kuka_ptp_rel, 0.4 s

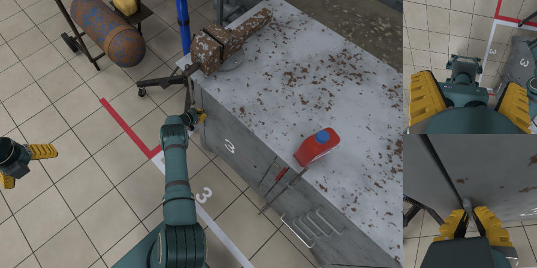R joints 35 88 -12 50 77 -47 -38, 533 -638 579, 1 -83 -55, -100 -1 0, 7. L joints -32 23 2 96 -18 74 41, 465 -11 1132, 0 0 -100, 0 -100 0, 87. Torso joints 56. Camera -13 -226 1772, 35 -25 -90, -67 -75 -5

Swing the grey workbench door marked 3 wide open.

R: PTP_REL {A1 -3.59, A2 -2.84, A3 -2.39, A4 10.66, A5 -6.69, A6 -0.10, A7 9.93}
R: GRIP(2.2)
L: PTP_REL {A1 0.02, A2 -0.07, A3 0.00, A4 0.07, A5 0.01, A6 -0.03, A7 -0.03}
